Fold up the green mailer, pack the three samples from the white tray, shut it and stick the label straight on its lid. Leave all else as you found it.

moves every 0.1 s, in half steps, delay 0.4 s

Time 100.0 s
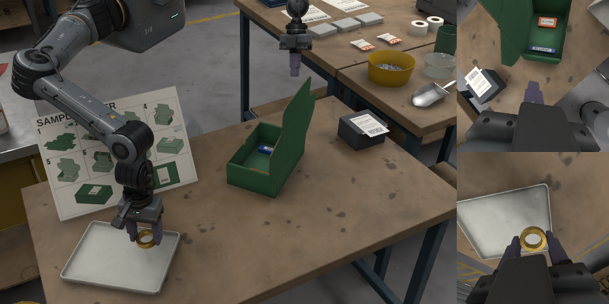C538 R442729456500600500598500479053e386633495 L548696600496589455413519545000e547631704

R565476579502542499500
R567476578500542500500
R567478578500544500500e548480498
R567480578502544499500e557470502
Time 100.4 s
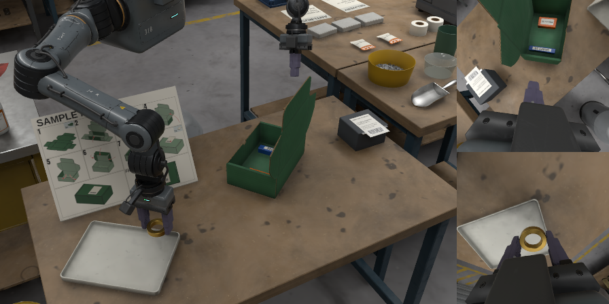C538 R452726467500600499591500458053e389632494 L548696600496589455413519545000e547631704

R569482578502544499500e564478504
R568486580500544500500e571478508
R568490582500544500500e572480510
R568494580502544499500e573488514
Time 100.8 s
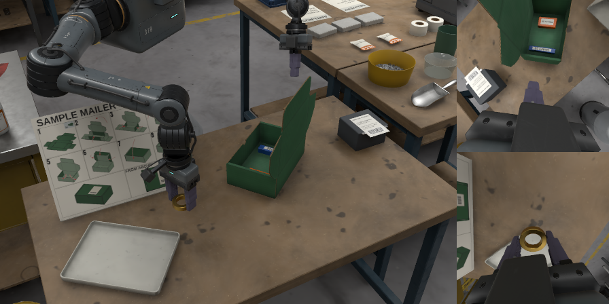C538 R467721485500600499572499431053e400628494 L548696600496589455413519545000e547631704

R568500580502544499500e579484520
R570502579500544500500e580488524
R570502579500544500500e581500528
R568504582502544499500e578506531
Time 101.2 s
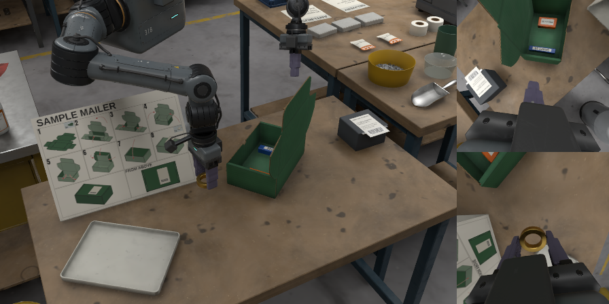C538 R482718503500600499545500411053e416624496 L548696600496589455413519545000e547631704

R568502582501544498500e581494541
R568502580500544500500e583494548
R569502578500544500500e580506551
R568504580500544500500e571516550
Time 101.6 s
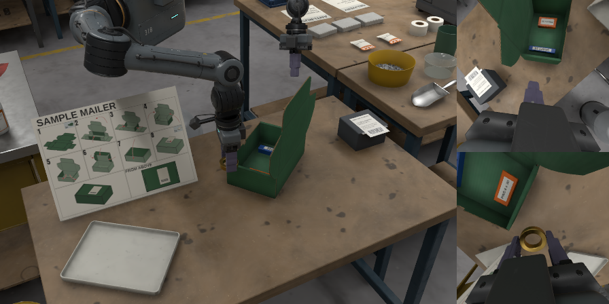C538 R498719520500600500512500401053e434623502 L548696600496589455413519545000e547631704

R565508577499542498500e568518555
R558520568499538498500
R541544546500526500500
R522568525500514500500
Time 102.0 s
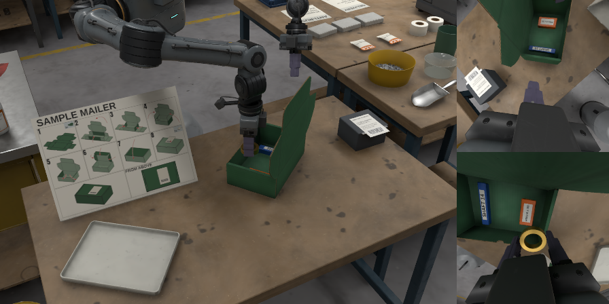C538 R513720538500600500478500402053e452624514 L548696600496589455413519545000e547631704

R507582508
R500582500
R499566498
R499546498
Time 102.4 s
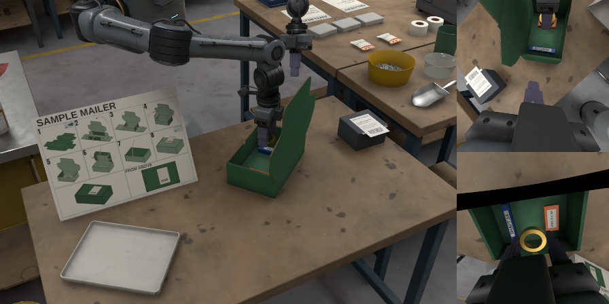C538 R524725551500600500456500410053e462629522 L549696600496589455413519545000e547631704

R501536498
R499534498500500500515
R500520500
R500506500
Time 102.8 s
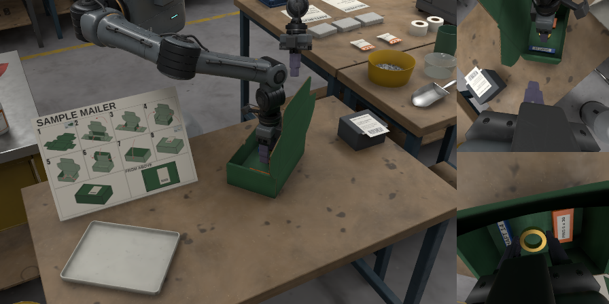C538 R525743552500600500454500411053e465642525 L548696600496589455413519545000e547631704

hold
hold
hold
R500494500
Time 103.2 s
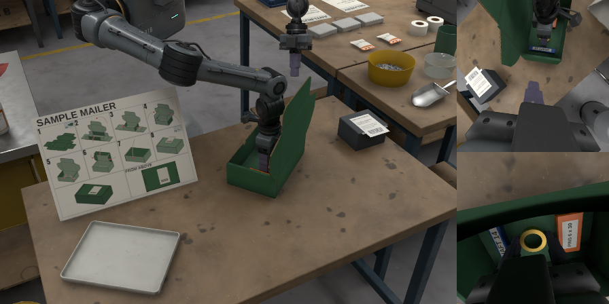C538 R525749552500600500454500411060e465645526 L548696600496589455413519545000e547632704

R500462500
R500426500
R499406498
R497404497502500499495e484442482
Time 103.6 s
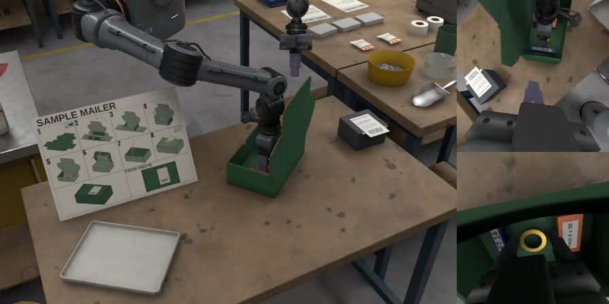C538 R525749552500600500454500411068e465645526 L548696600496589455413519545000e547632704

R492412488501492498500e476442474 Le500494500
R481424470502482493483 L501496496
R473448450505468488500 L510478476499502502500
R461472432506456484482 L518462457498502509500
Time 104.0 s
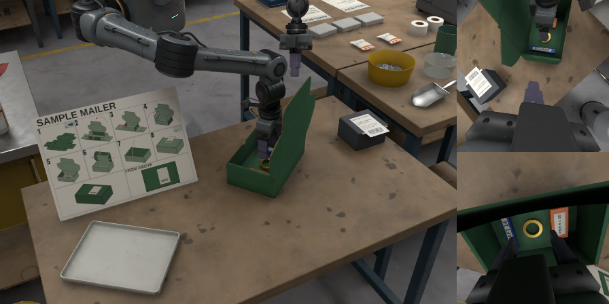C538 R525730551501600500454501411068e462634522 L549696600496589455413519545000e547632704

R456476423507450481500 L527442442498500513500
R453476420506448479487e389484437 L530436433498500515500
R451478421506448479500 L531432430498500515500
R453476420508446479488 L531432428496500516500
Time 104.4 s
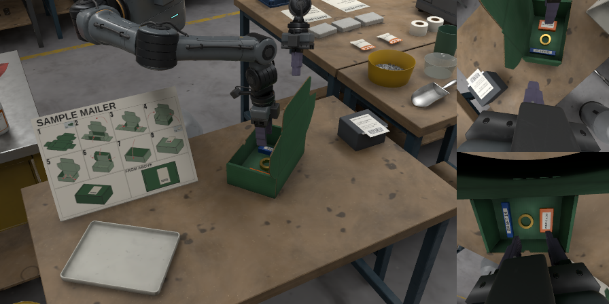C538 R520718543508600503472505404045e454627514 L550693596494589455413517546000e548630702

R461478420508444479500 L526436426496502516500
R477480421508444479495 L516444420498502513500
R499484425506444479500 L497458413498500509500
R521486429506444477500e509492503 L479476410
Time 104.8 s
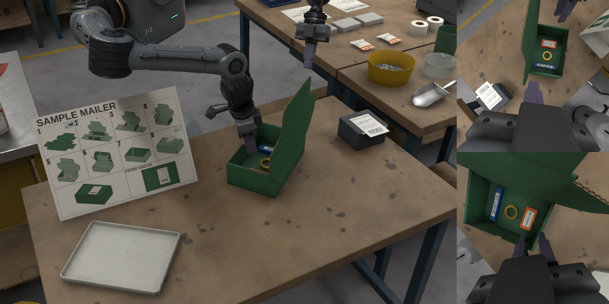C538 R509713526520597513513511401018e429624500 L556678581484587453411508545000e549624688

R541490434508444477500e545490512 L470490419
R554492436508444477494 L471498438500500500500
R556496442506446479500 L485500465
R552496451505454482500 L497500490
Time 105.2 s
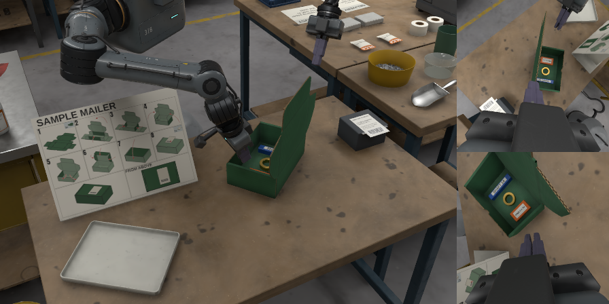C538 R506709509527592529555511417006e415625496 L557668563475584452411500546000e547618667

R533496471502472487500
R510498491
hold
hold
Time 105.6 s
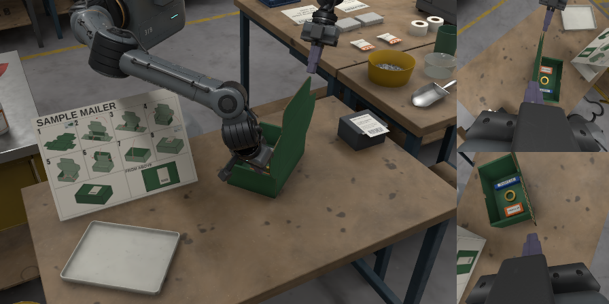C538 R518707493525584547587502451000e437625503 L552667551475584452411500546000e543616654

hold
hold
R500500500 L501500502
L502500501
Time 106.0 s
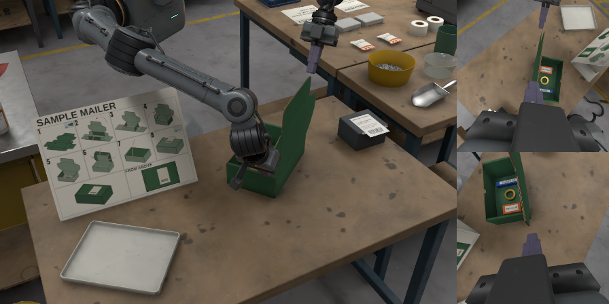C538 R519707492525584548589500454000e439625505 L552667552475584452411500546000e543616654

hold
hold
hold
L494514502498498501500
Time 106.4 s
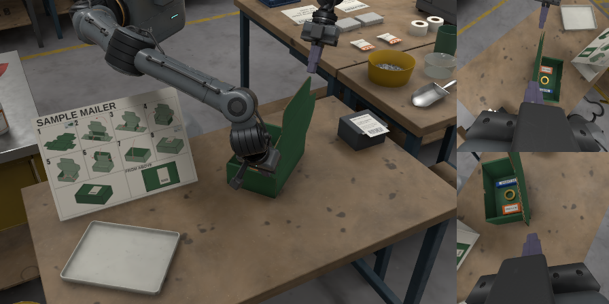C538 R519706492525584548589500454000e439625505 L553667552475584452411500546000e543616654

L489530505
L484528509499500502500
L480516510
R502500499 L476510511
L472508512e507504523
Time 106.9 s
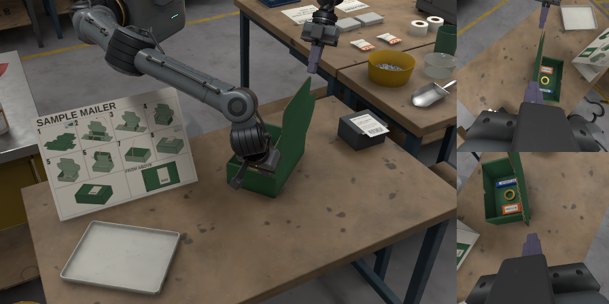C538 R520706492525584548589500454000e439625505 L552669552475584452411500546000e544619656

L469512515
L467518516
L463530517
L458544521
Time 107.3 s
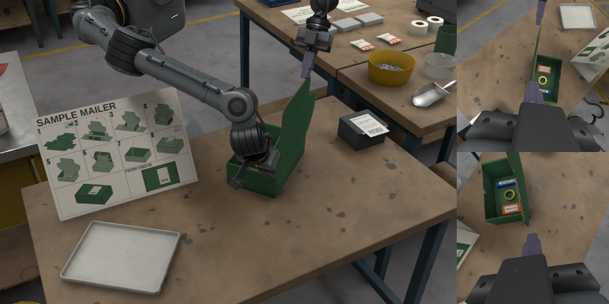C538 R520706492525584548589500454000e440625505 L548672555475583451411500546000e546622661

L458562521
L465578517
L476570511
L489562505
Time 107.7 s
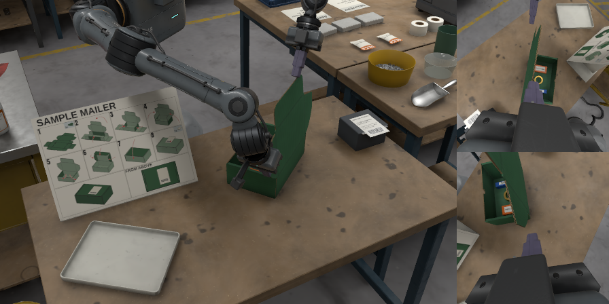C538 R520706492525584548589500454000e440625505 L541673558475583450411501546000e548624667

L500564500
L511566495
L524560489
L526548488e499514484
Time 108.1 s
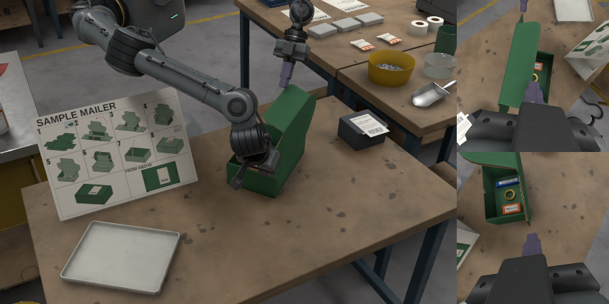C538 R519707492525584548589500454000e440625505 L534687561474583451411500546000e549633670

L500510506e504496505
L471472528
L464456555
L474458573
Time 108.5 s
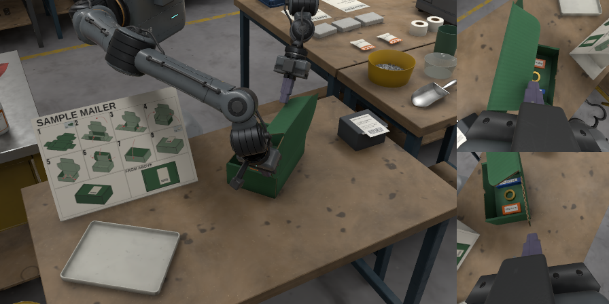C538 R520707492525584548589500454000e440625505 L537700560474583451411499546000e549638667

L499470582
L526486582
L549502573
L563516563
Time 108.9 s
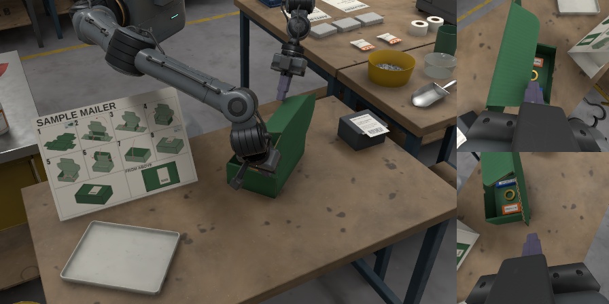C538 R520707492525584548589500454000e440625505 L532694568475583451411500546000e550635678

L573528543e497502532
L580536524e500498508
L583540506e504504486
L582542496
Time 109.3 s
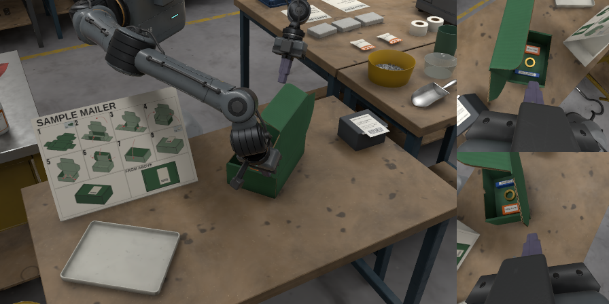C538 R520707492525584548589500454000e440625505 L539692585475583451411500546000e549636694

L577542494
L567538495
L539522497
L510508499
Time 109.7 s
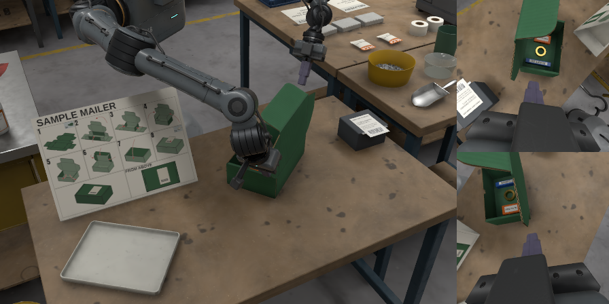C538 R520707492525584548589500454000e440625505 L557700589474583451411499546000e550637692

hold
L500500500
R501500502 L499498496
R499500519 L488498487501500498500
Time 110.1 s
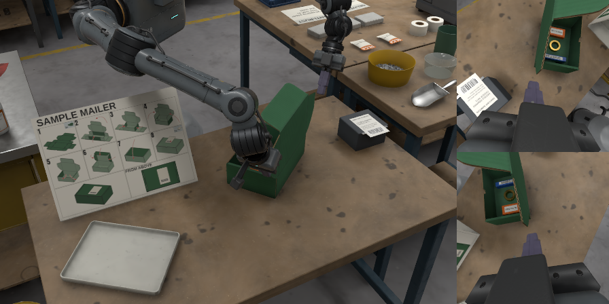C538 R520706492525584548589500454000e440625505 L569707588474583451411499546000e550638687

R498500534 L473500479
R494500535 L468500483
R488500531 L468500491
R481498527 L468498499
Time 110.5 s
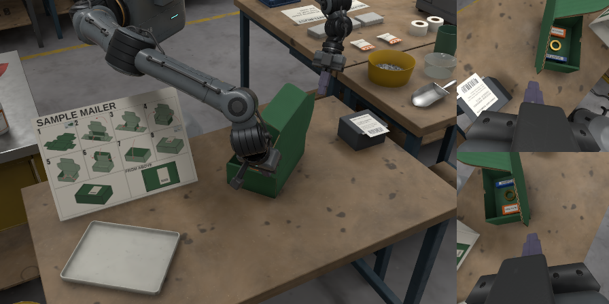C538 R520707493525584548589500454000e438625504 L568707587475584451411500546000e550638686

R476498530 L461498501
R475498541 L453498495
R479498548 L447498489
R486498556 L444500479
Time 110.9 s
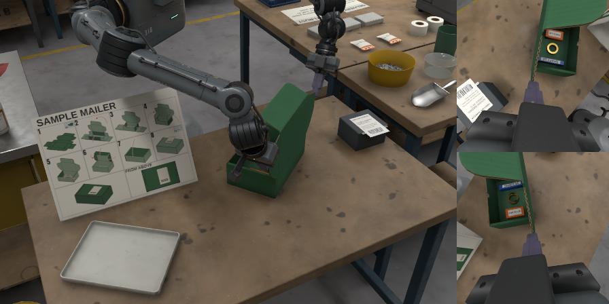C538 R518707499525584548589500454000e434624502 L563707584476584452411500546000e550639686

R489502562e477496494 L446502472
R502502562e491502497 L452504464
R513502557e504504501 L462502457
R523500549 L475502451
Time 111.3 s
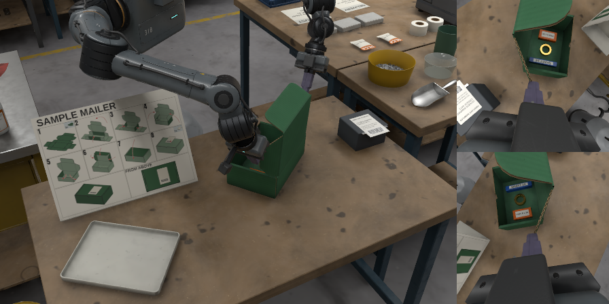C538 R512706506525584547589500454000e425624499 L553706585476584452411500546000e550640690

R525500536 L487500456
R504500501 L503500497
R481502464502500499510 L520500538500500500510e500492535
R475502445502500499507 L531500554500500500507
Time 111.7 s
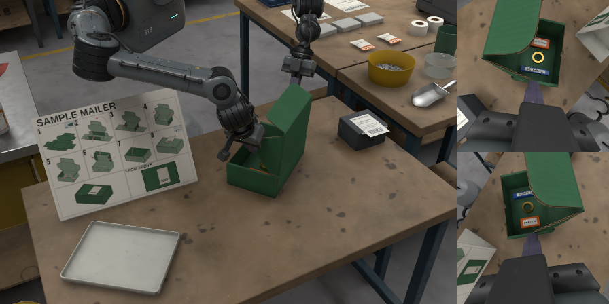C538 R513706521525584548589500454000e423624498 L542706576475584452411500546000e550641682

R484500438500500500540 L540500549500500500540
R498498436499498498540 L549498538499502498540
R510500443498494499540 L552498526499506496540
R530498460496490495540 L551498502496510495540
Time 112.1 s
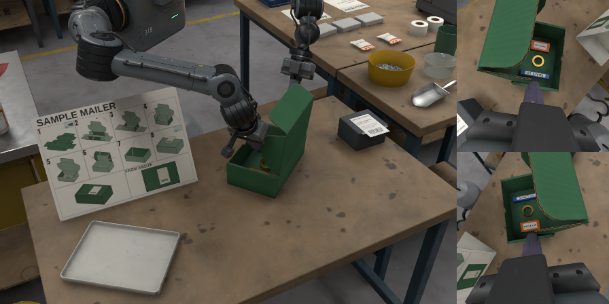C538 R513706520525584548589500454000e423624498 L543706577475584452411500546000e550641684

R546496474495486491540 L549496481496514493540
R550496479495484491540 L546496472497516490540
R547496482495486491540 L543496470497516490500
R530500489496492495529 L526496482496510493500
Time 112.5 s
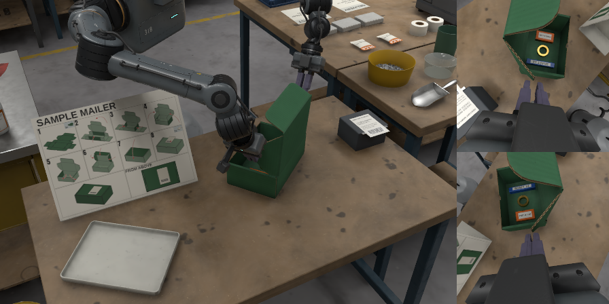C538 R513706505525584549590498457011e427624500 L555706585475584452413502549028e550639689

R510500497 L507500496
hold
hold
hold
